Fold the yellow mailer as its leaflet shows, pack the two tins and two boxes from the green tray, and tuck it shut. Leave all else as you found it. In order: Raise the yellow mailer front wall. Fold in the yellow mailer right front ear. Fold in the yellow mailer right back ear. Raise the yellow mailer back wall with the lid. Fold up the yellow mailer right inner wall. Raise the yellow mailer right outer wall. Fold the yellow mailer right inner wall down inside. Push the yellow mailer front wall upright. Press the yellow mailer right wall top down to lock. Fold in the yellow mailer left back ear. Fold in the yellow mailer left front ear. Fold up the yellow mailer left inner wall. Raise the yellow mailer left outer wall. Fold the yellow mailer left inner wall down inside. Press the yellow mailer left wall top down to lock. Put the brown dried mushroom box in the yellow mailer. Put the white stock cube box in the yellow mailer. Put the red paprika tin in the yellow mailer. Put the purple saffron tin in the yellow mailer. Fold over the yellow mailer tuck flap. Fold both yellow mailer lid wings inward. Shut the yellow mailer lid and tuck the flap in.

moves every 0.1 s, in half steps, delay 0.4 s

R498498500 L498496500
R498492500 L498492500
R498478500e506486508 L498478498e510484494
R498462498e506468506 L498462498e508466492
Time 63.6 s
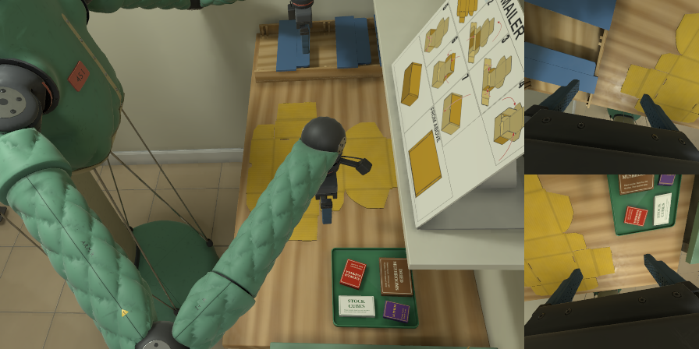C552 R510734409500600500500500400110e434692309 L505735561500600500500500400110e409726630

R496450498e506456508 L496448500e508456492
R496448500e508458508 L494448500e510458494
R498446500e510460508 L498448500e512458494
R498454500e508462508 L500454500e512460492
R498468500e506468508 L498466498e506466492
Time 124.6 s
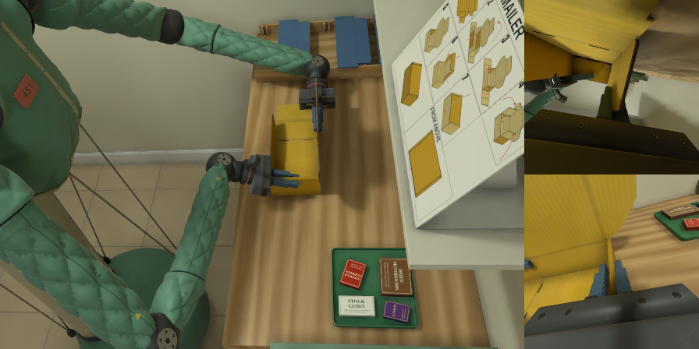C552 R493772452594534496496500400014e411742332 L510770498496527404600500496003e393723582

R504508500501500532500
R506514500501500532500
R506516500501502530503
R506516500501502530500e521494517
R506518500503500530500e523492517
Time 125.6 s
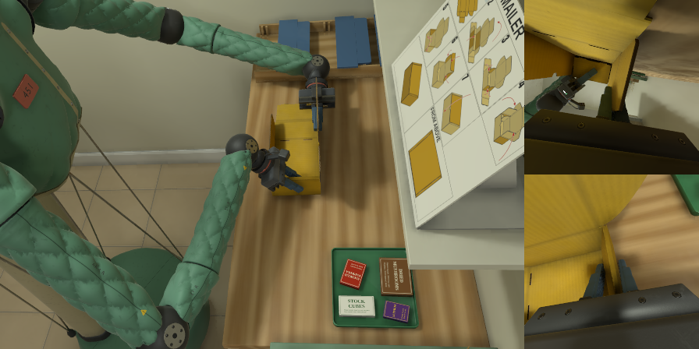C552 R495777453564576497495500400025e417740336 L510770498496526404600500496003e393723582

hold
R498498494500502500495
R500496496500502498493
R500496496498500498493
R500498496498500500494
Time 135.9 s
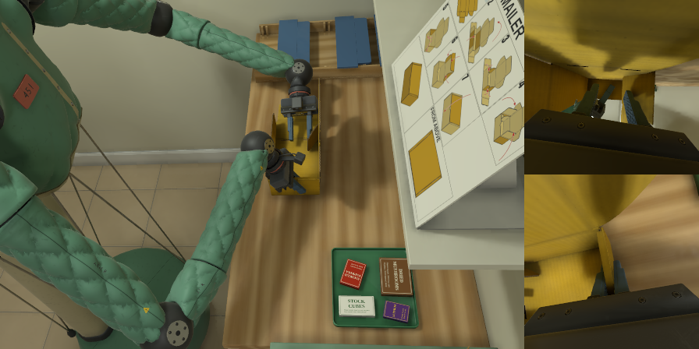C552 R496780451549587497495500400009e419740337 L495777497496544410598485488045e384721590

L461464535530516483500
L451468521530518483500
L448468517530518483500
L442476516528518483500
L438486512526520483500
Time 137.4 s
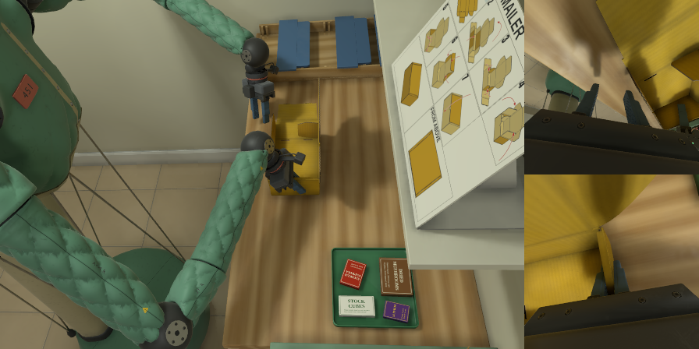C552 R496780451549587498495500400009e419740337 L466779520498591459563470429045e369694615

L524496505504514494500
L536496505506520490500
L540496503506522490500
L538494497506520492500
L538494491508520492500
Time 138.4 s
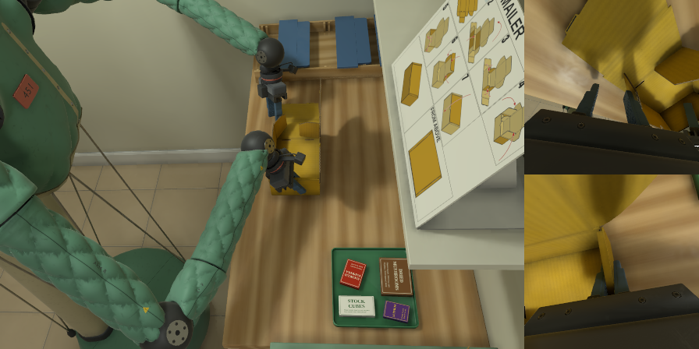C552 R496780451549587497494500400009e419740337 L478779521498594466542470414045e378696611

L511496462502520492500
L505498458504520492500
L497496458504520494500e529506479
L489496460502520494500
L481496463502520494500
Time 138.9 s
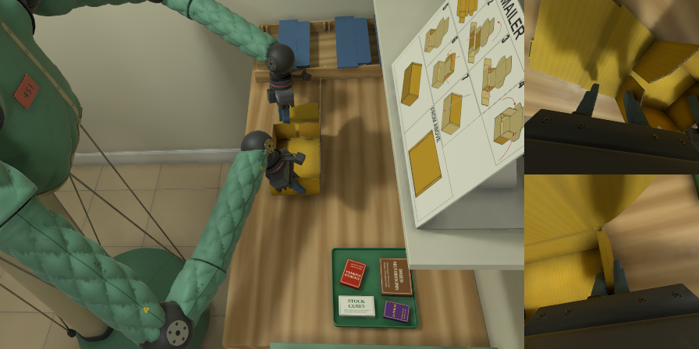C552 R496780451549587497494500400009e419740337 L485778513498596471521472407045e387699605

L475500469504518494500
L479498479504514494500
L486496486500510498500
L492498494500504500500
R500498498
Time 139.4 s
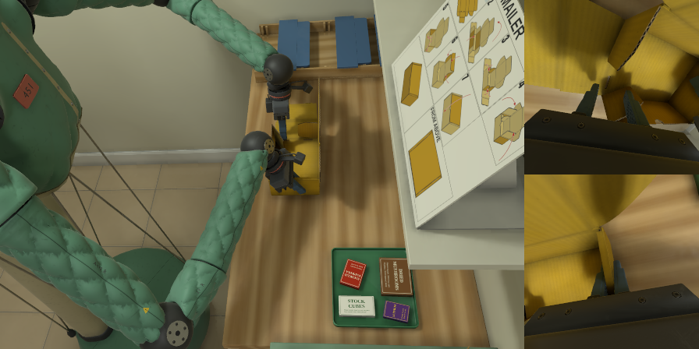C552 R496780451549587498495500400009e419740337 L483778503499596474501474404045e392701601

hold
hold
hold
L504496506
L515496520
L523496539504500500500
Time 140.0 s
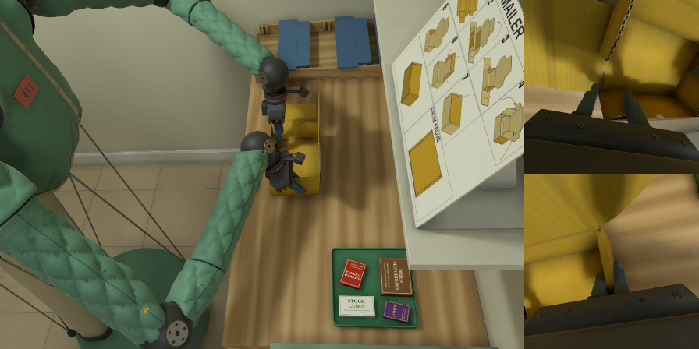C552 R496780451549587498495500400009e419740337 L480778501499597475495475403045e392701601

L526494557506500500500
L524490571508500500500
L518488578510500498500
L516488580512500498503
L518490580514500500500e504476512
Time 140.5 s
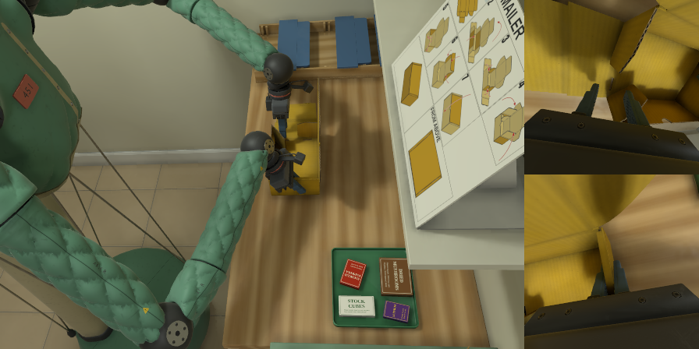C552 R496780451549587498495500400009e419740337 L484778507499597476495476403045e392700602

L522496569512500500511e512482504
L522508553512500500500
L517516540512500500504
L511512524508500500500
L504506512506500500500
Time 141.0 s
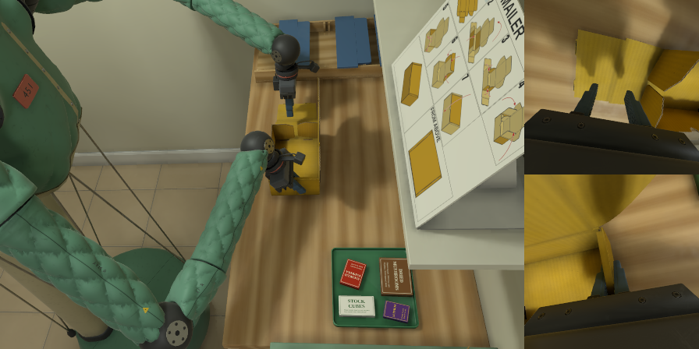C552 R496780451549587497495500400009e419740337 L490776529500599486495486401056e390693607

hold
hold
hold
hold
hold
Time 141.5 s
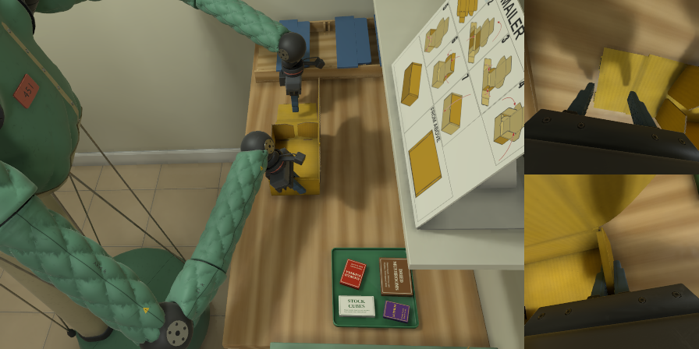C552 R496780451549587498495500400009e419740337 L494780537499600493495493400060e391692607

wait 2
L500518500
L502536502498502500500
L500532500
L500514498500500498500
L498504494
L498504488
L498502484
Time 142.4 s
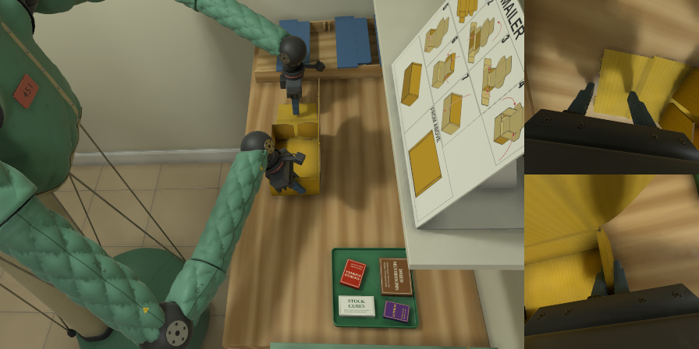C552 R496780451549587498495500400009e419740337 L494784538499600493495493400060e391694606

L497500480
L497492482494500500500
L498484490
L498484500
L498490508
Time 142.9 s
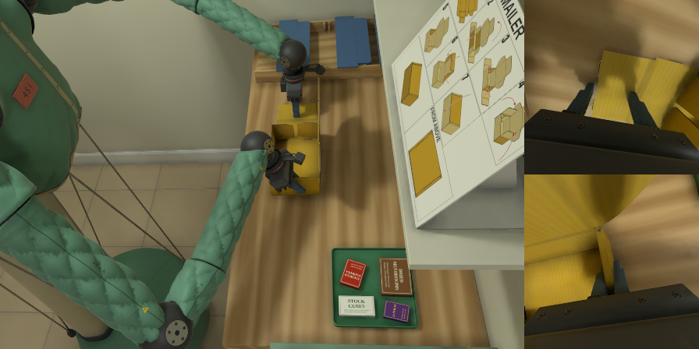C552 R496780452549587497495500400009e419740337 L495786537500600494495494400061e392695605

L498504508
L498514502502500500500
L498510492
L498502484498500500500
L498494484488500500500
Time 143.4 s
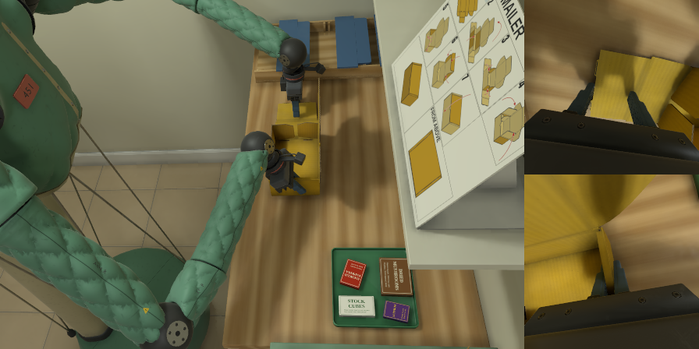C552 R496780451549587497495500400009e419740337 L495784536500600492495492400060e391695606

L498484486476500501500e494498504
L498474490468500501500
L498466492466502501500
L496464488468502501500
L496464484470500501500
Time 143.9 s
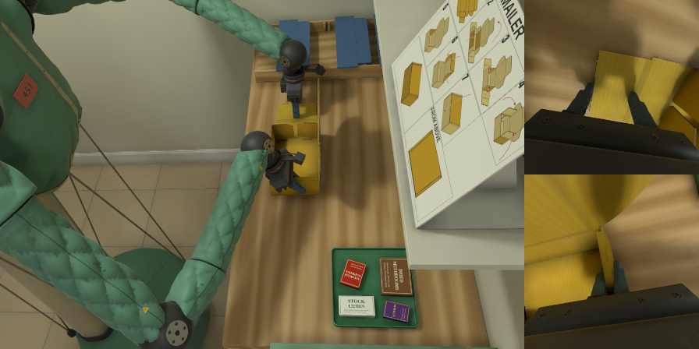C552 R496780451549587497495500400009e419740337 L494785536500600490495490401061e391696605

L497466480470500501500
L497470480472500501500
L497476478482500501500
L497482476494500500487
L497494474510500500500
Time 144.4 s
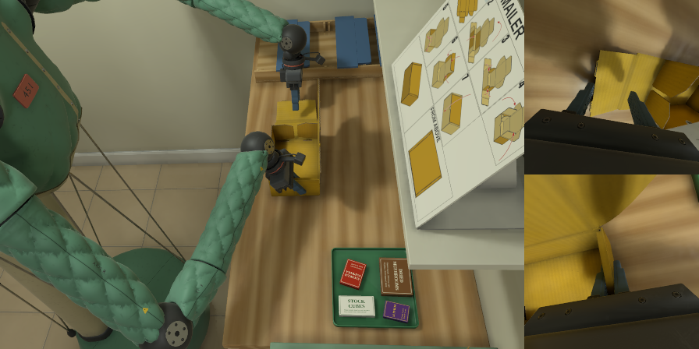C552 R496780451549587497495500400009e419740337 L494778535498593464495464407061e385694609

L497502474522500499481
L495506466530502499500
L495506466534500499490
L495510472536500499500
L500506488536500497488
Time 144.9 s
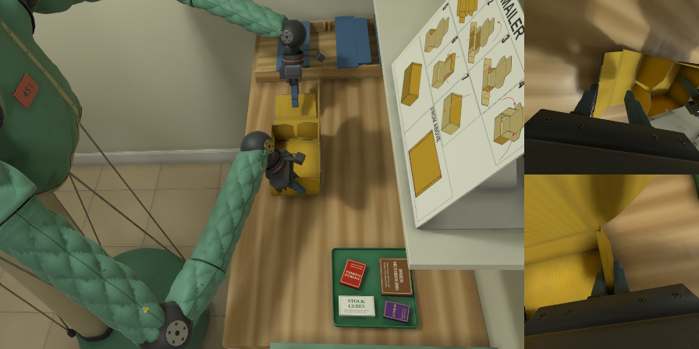C552 R496780451550587497495500400009e419740337 L494773530498589455495455411048e384694609

L500502502534500497500e541494479
L498502510532500499500
L498498506522500499500
L498498500
hold
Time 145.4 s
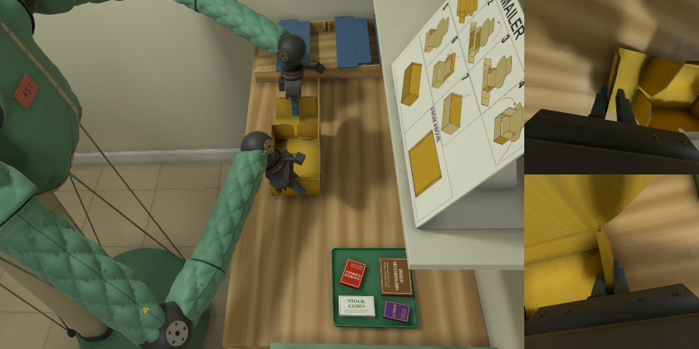C552 R496780451550587497495500400009e419740337 L494776524499599484495484401015e393694605

L498496500500500498485
hold
hold
hold
hold
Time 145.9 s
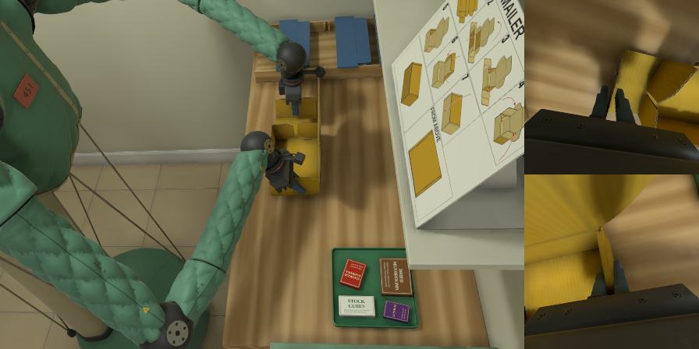C552 R496780451550587497495500400009e419740337 L494776525500600500495500400015e397693603

hold
L498498496518500499500
L498498492534500499500
L500498488540500499500
L498498488538500499500
L498498488538500499500
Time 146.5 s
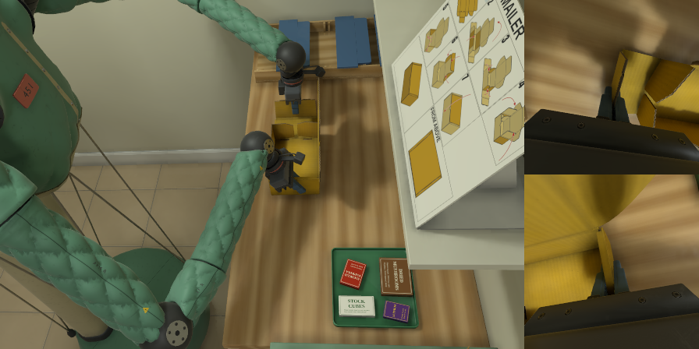C552 R496780452550587498495500400009e418740337 L494776525501600498495498400002e397693603

L498500490538500499500
L496502488538500499500
L498502488538500499500e553510448
L498504486538500499500e550510447
L498504486534500499500e544512447
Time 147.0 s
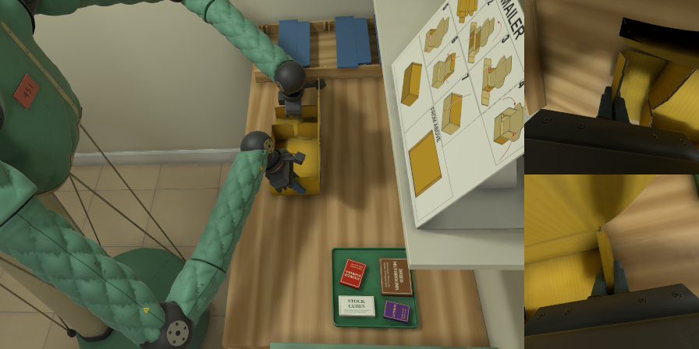C552 R496780451550587497495500400009e419740337 L494777523502595532495532405002e408695594

L498500490520500499500
hold
L496498496
L496496496
L496478492494500500500
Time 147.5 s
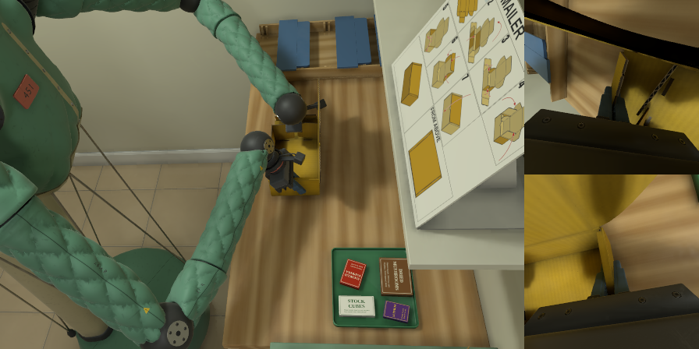C552 R496780451550587497495499400009e419740337 L494778521504577564496564423002e420697582

L496458486492500500500
L495448480492502500500
L497448476492502500500
L497454470490500500500
L497458466490500500500e514488494
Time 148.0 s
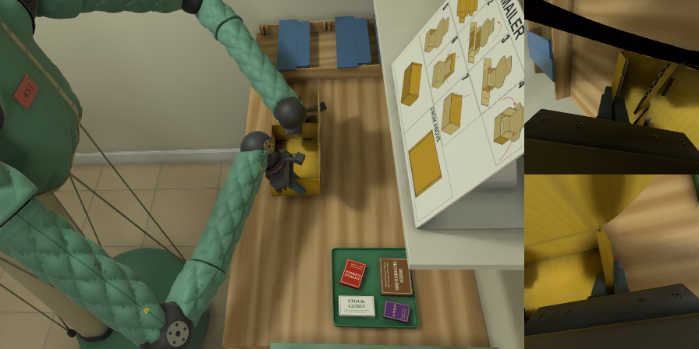C552 R496780451550587497495499400009e419740337 L494776520504576565496565424002e420697582

L497466470492500500500e518484493
L497476476494502500514e518484491
L496486484e512492492
Le508498492
L498498498500500500500
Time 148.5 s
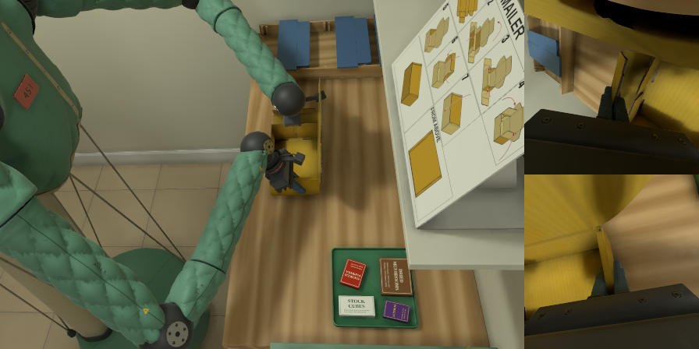C552 R496780451550587498495501400009e418740337 L493764514503581558496558419002e421693583

L500498500498500500507
L500504508486500500500
L498510516472500501508
L499510522466500501500
L499508522466500501511
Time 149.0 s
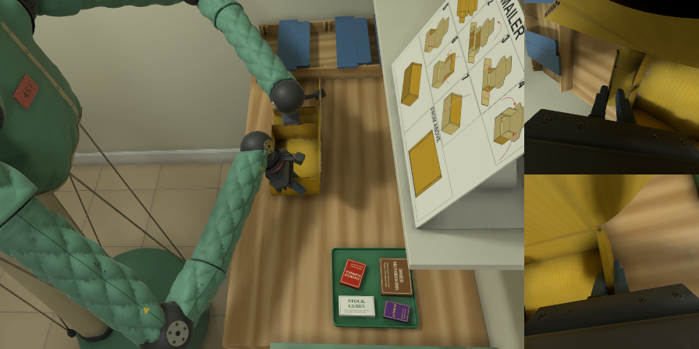C552 R496780451550587497495500400009e419740337 L493761511503583556495556417016e423691583

L499508520466500503500
L498508514464500503510
L500506512464500501500e463498531
L500504512466500501511
L498506508464500501500
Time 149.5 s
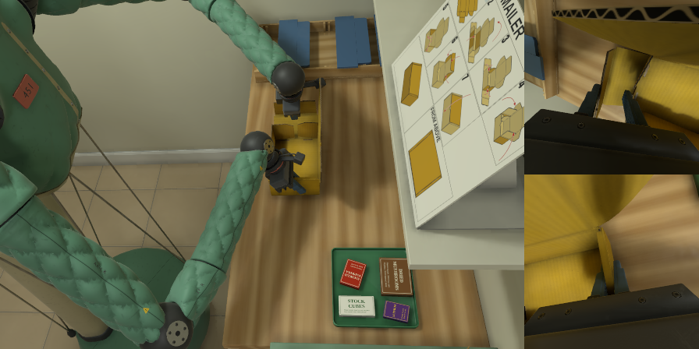C552 R496780451550587497495500400009e419740337 L493764515502594535495535406043e413691592

L498506498464500501512
L498506494466500501500
L498504492464500501511
L498504492464500503500
L498502494464500503508
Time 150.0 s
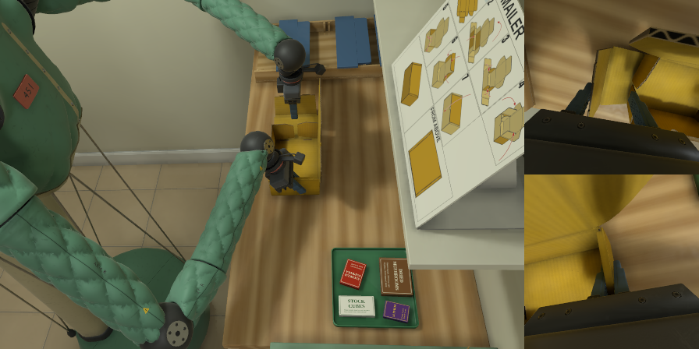C552 R496780451550587498495500400009e419740337 L494767519500600502494502400064e401691602

L498502494466500501500
L498502492466500501508
L498502490464500501500
L498504490464500501507e486524492
L498502490466500501500
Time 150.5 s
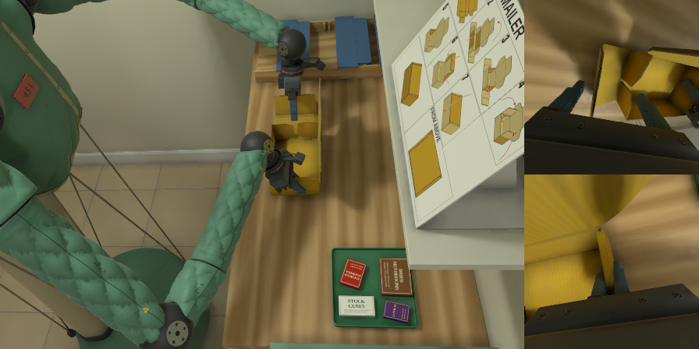C552 R496780451550587498495500400009e419740337 L493769517498595468495468405095e392694606

L498500490466500501500
L497496480466500501500
L497488468466500501500
L497478460470500501500
L495470456476500503500
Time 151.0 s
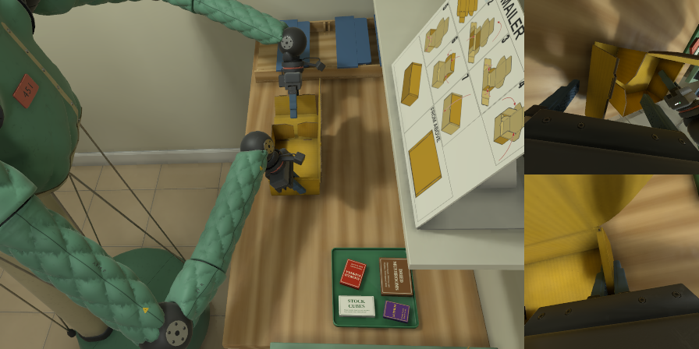C552 R496780451550587498495500400009e418740337 L493770516497579439495439421110e385698606

L495464454482500503500
L495464456486500500500
L497474462e514508488
L497488470496500500470
L498508490
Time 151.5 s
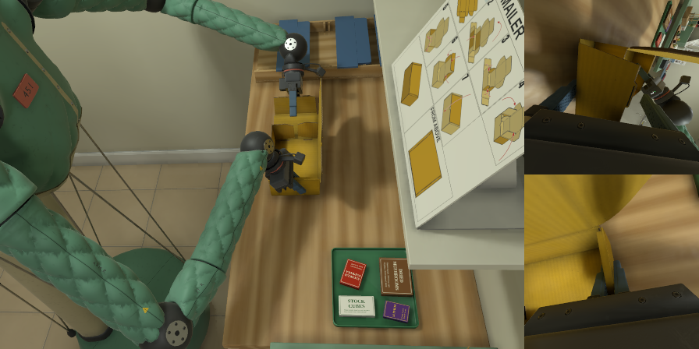C552 R496780451550587497495500400009e418740337 L493766508495558419497419442110e382707602

L498526506
L498520506
hold
hold
L498498498500500500492
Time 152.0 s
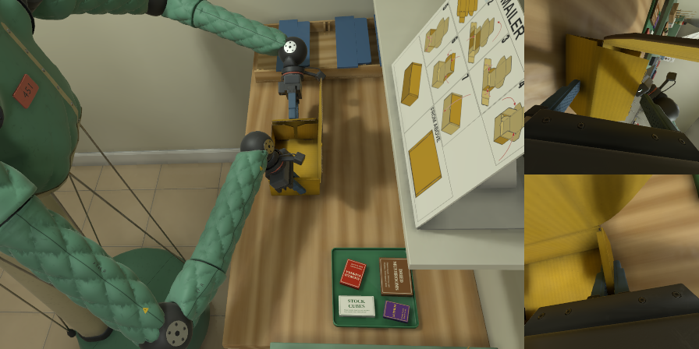C552 R496780451550587497495500400009e419740337 L492763500495553415497415447097e383709601

hold
hold
hold
L500498496516496496491
L504500494530492491489
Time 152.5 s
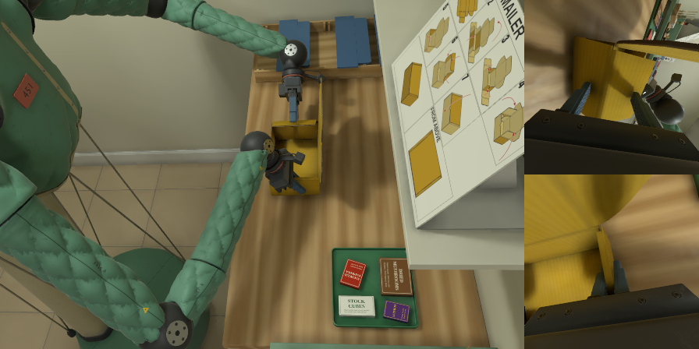C552 R496780451550587497495500400009e419740337 L492766501495553415497415448072e382710600

L506500492534490489500
L504500492532488487500
L504500494532488485500
L506502494532488485500
L506502494534488485500
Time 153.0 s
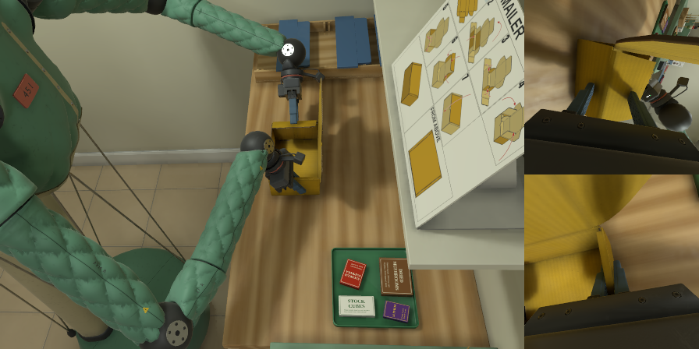C552 R496780451550587497495500400009e419740337 L493766501499562421496421438061e383707602

L506502496532490485496
L506504496532492483500
L506504496534492483489
L506506498531492481500
L506508500529494479492e516510486
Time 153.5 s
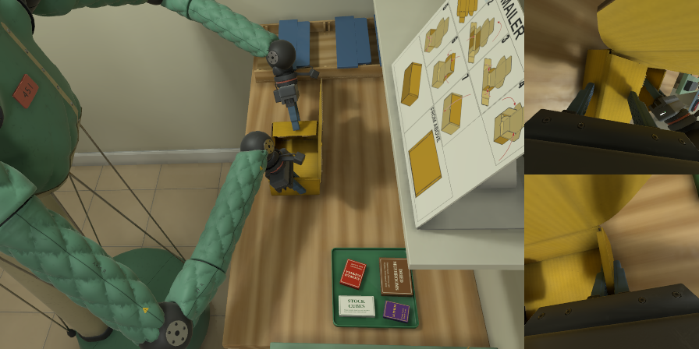C552 R496780451550587497495500400009e419740337 L495767500517581444495444417061e386700605

L506510502529494477500e516512484
L508510502529496477486
L506516508531498479500
L506520506530498483496
L504528506520498491500
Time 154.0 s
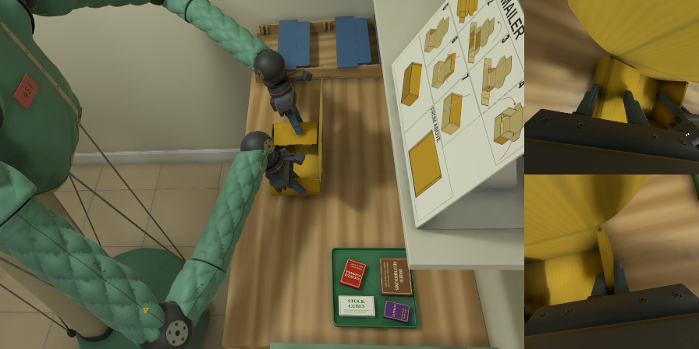C552 R496780451550587497494500400009e419740337 L497769500535589472495472404043e389700603

L500532502508500498500
L496534502
L496530504502500500485
L498518508
L498510506500500502492
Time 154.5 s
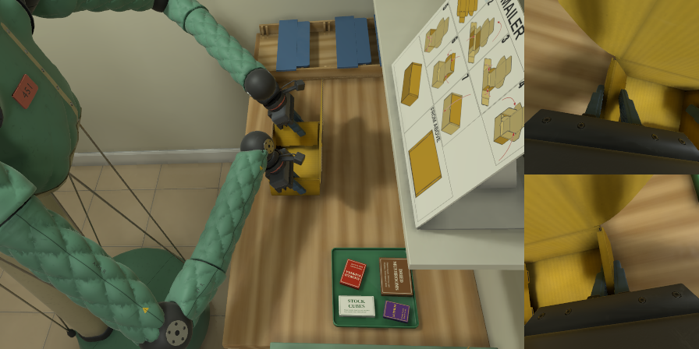C552 R496780451550587497494500400009e419740337 L499774502550586496495498400027e391705599

L498504504500500502493
L498502502502500500495
L498502500500500500495
hold
L498502500
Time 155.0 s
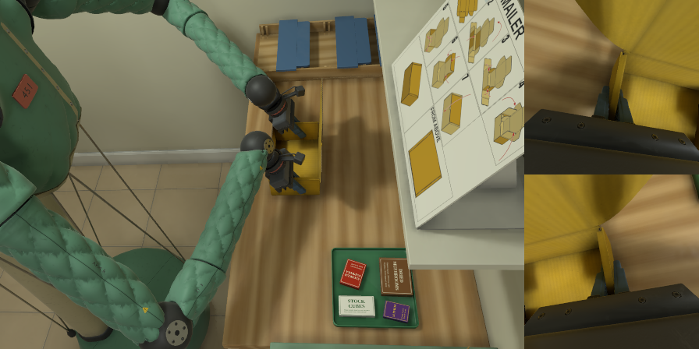C552 R496780451550587497494500400009e419740337 L499780504551586497494499400010e390707598

hold
L498502500500500500506
L500508500502500494500
L502514502504500486500
L502520502507500480500
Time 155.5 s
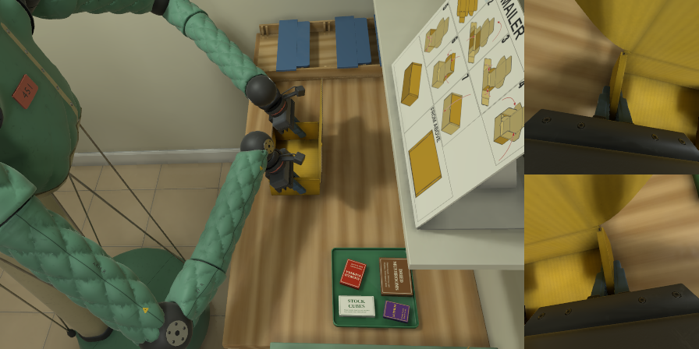C552 R496780451550587497494500400009e419740337 L499780504551586497494500400008e390707598

L502522504509500480500e492522488
L502526504511500478500e490526486
L502532504511498474506e482536485
L500532504509498476500
hold
